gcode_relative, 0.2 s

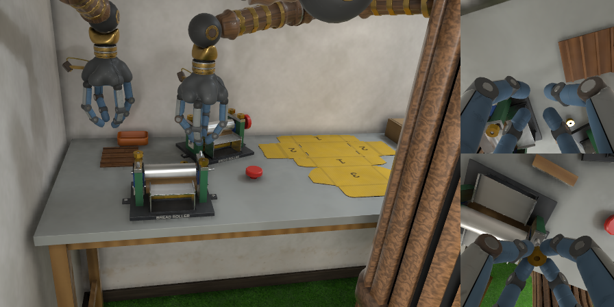R 473 334 177, 0 0 -100, -49 -87 0, 19, tips 0 -20 178, 19 0 178, 0 19 178, -19 -1 178. L 631 558 189, 1 0 -100, 94 35 1, 34, tips 0 26 178, 27 0 179, 0 -27 178, -26 0 179. Base. Camera -489 649 594, 84 -35 -41, -36 -93 6

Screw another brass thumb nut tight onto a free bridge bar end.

T1 G91 G1 X-0.5 Y-0.3 Z-8.7 A-0.2 B-0.3 C0.1 S4.4
T2 G91 G1 X0.0 Y0.0 Z0.0 A0.0 B0.0 C0.0 S33.9
